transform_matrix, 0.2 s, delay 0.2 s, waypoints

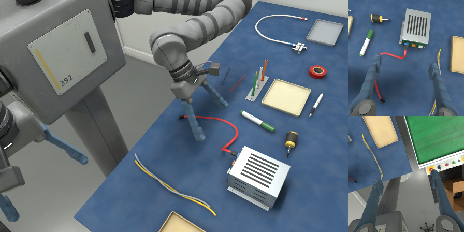R 342 -254 356, 0 0 -100, -10 -99 0, 124. L 428 153 163, 52 3 -86, 6 -100 1, 124. Camera 678 -251 761, -45 46 -76, 79 61 -10
right matrix: 0.995 -0.102 -0.001 0.342 -0.102 -0.995 -0.003 -0.254 0.000 0.003 -1.000 0.356; gripper: 0.124
left matrix: 0.854 0.064 0.516 0.428 0.060 -0.998 0.025 0.153 0.517 0.009 -0.856 0.163; gripper: 0.124

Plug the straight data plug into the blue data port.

done
